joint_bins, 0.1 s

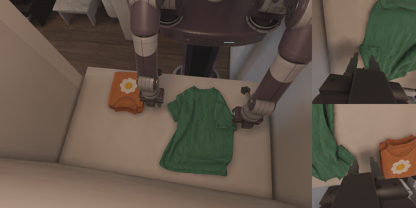R joints 4 19 46 95 0 20 -4, 398 -213 114, 0 0 -100, 0 -100 0, 36. L joints -6 43 10 108 0 19 6, 441 151 111, 1 0 -100, 0 -100 0, 36. Torso joints 767. Base. Camera 677 -88 916, -32 -14 -94, -15 98 -9

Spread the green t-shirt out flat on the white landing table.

129 123 131 134 128 124 127 99 128 125 130 133 128 124 128 97 128 128 128 128
